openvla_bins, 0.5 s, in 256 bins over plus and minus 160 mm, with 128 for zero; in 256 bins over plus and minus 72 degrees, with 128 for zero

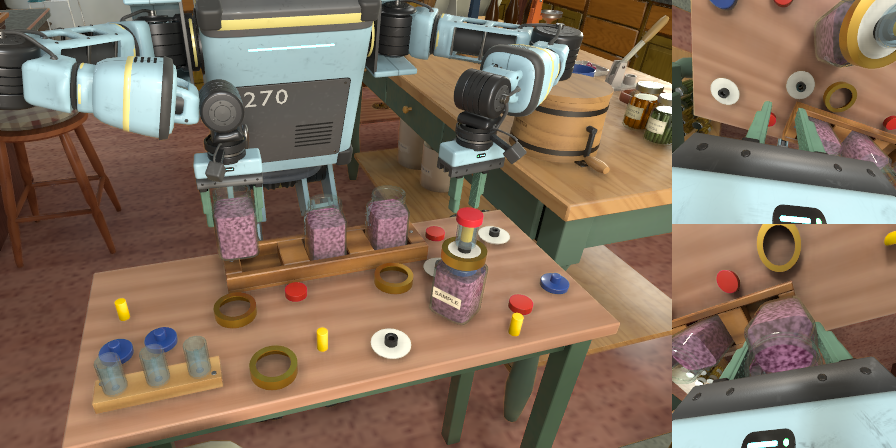R -184 -14 937, 0 84 54, -98 11 -18, 76. L 239 -40 959, -1 84 54, -92 20 -33, 34. Base. Camera 627, 0 -84 -54

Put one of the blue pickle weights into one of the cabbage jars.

154 129 137 128 123 125 146 212 177 123 128 124 124 79 128 128 128
